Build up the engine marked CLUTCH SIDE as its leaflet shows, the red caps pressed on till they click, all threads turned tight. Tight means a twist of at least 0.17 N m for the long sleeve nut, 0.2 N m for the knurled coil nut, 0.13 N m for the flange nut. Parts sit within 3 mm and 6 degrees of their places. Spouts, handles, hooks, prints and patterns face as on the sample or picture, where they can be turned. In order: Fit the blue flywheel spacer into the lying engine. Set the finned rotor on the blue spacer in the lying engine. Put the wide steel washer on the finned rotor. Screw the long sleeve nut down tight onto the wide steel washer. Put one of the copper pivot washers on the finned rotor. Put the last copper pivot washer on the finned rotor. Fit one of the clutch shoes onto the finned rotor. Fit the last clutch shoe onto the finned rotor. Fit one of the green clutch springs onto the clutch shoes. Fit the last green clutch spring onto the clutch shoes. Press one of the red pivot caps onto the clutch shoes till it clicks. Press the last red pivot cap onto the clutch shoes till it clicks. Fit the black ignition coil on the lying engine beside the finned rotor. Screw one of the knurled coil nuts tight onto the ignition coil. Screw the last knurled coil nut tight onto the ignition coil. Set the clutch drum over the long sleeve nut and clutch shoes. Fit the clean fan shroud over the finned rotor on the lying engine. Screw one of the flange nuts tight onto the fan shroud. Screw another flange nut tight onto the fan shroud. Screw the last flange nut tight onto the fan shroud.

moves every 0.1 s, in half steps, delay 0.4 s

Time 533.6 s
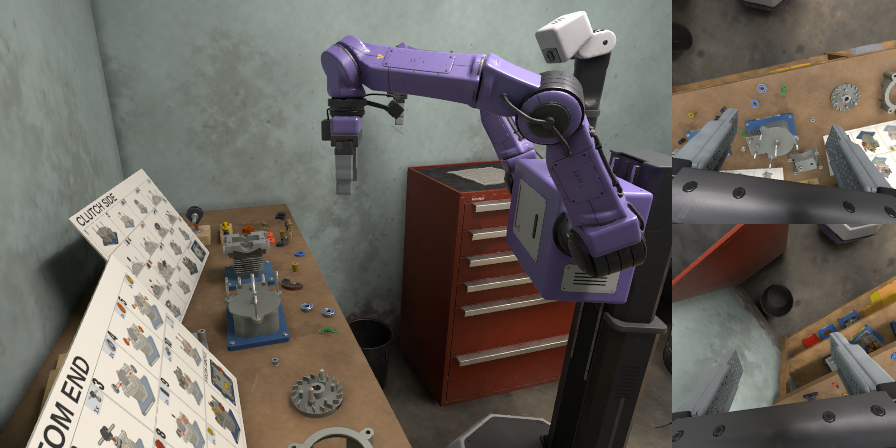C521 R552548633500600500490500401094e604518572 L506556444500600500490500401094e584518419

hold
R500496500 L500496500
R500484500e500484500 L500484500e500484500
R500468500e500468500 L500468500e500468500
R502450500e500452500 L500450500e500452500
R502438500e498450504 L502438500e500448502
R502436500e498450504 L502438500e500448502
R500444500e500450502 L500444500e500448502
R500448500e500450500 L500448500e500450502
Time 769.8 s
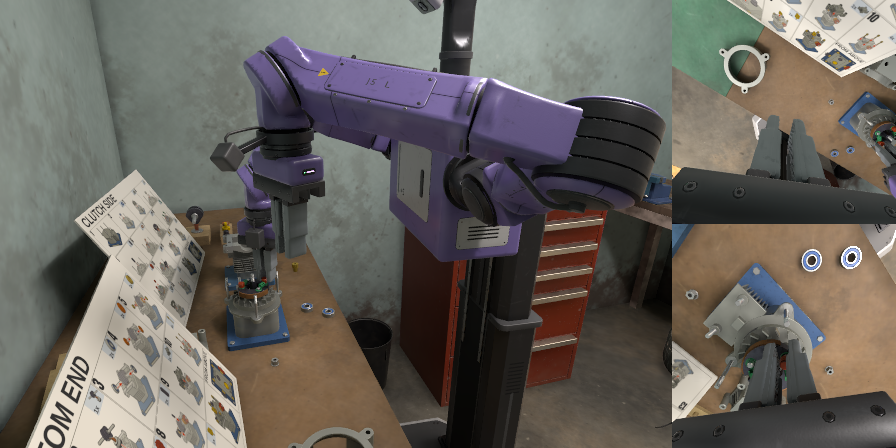C521 R462609450500600500596500471012e474529529 L487561377500600500435500576013e564523348

R500502500500500500506
hold
hold
R500498500
R500490500
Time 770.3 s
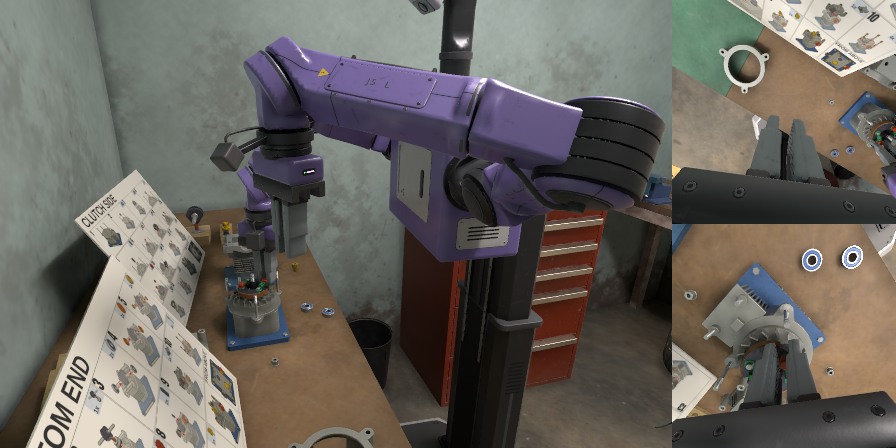C521 R462609450500600500596500471013e473529529 L487561378500600500435500576013e564523349

R500482500
R500478498
R499480496
R499486496
hold
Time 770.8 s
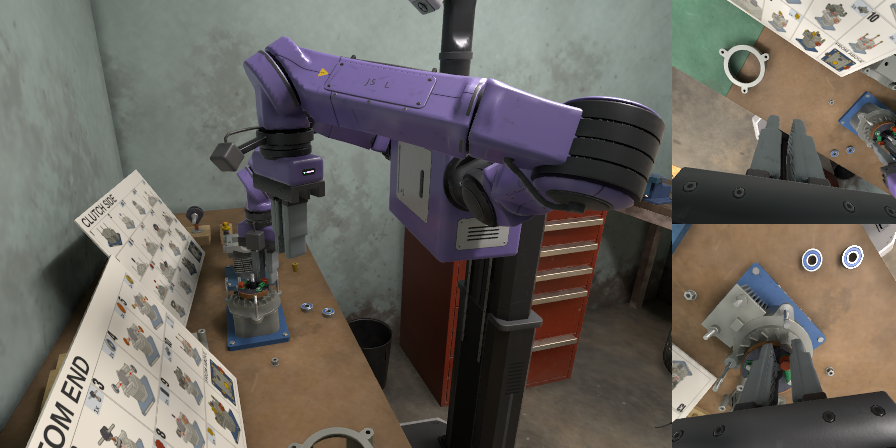C521 R462609450500600500596500471018e474528529 L487561378500600500435500576013e564523349

hold
hold
R500500500500500500482
hold
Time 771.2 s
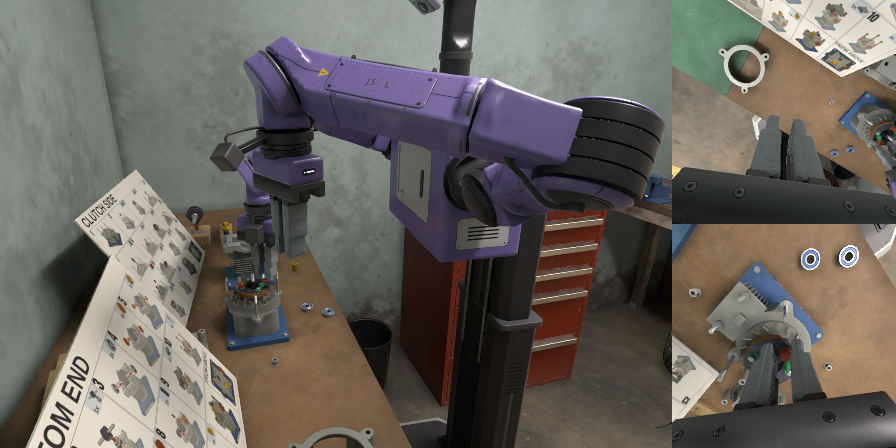C521 R462606449500600500596500471018e474527529 L487561377500600500435500576013e564523349

hold
hold
R500504500
R500514500
R500522500
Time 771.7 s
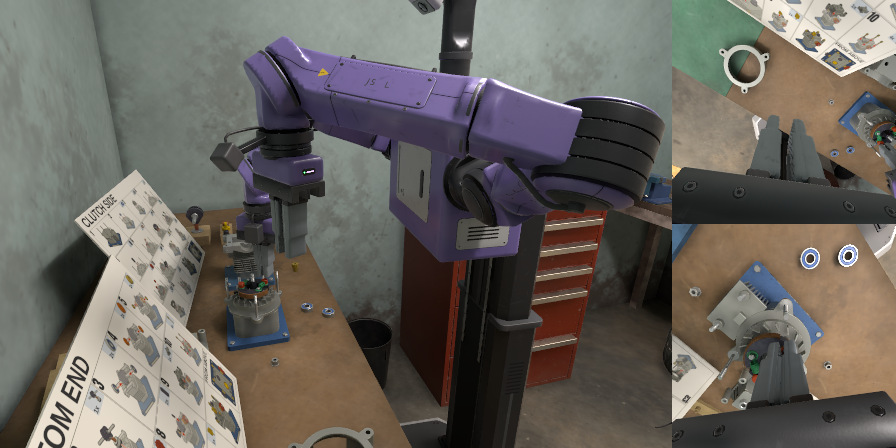C521 R461606449500600500596500471000e474527529 L487561378500600500435500576013e564523349

R500528500
R500528500
R500538502e493524496
R500544502
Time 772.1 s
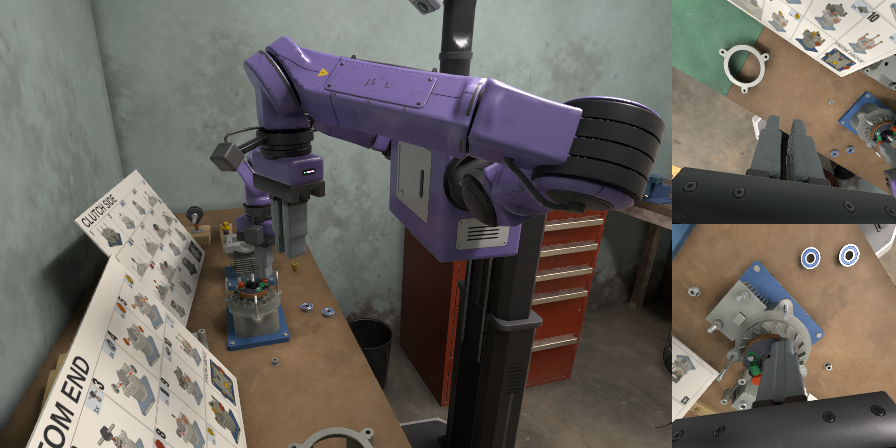C521 R462608449500600500596500471000e474528529 L487561378500600500435500576013e564523349

hold
hold
hold
hold
